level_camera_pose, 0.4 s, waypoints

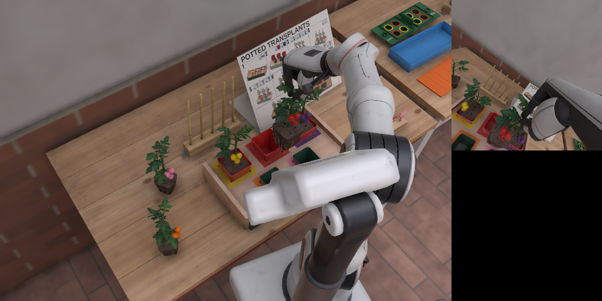R 195 966 882, -2 100 6, -54 -6 84, 0, tips 21 53 176, 23 77 178, 9 64 89, -14 61 80, -31 60 72. Base. Camera 2119, 0 82 58, 100 0 0
R549742470498600506446494584000t500500500i500500500m500500500r500500500l500500500 B500500500

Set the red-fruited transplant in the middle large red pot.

R538749479497600506444493583000t501509497i502490496l501500500
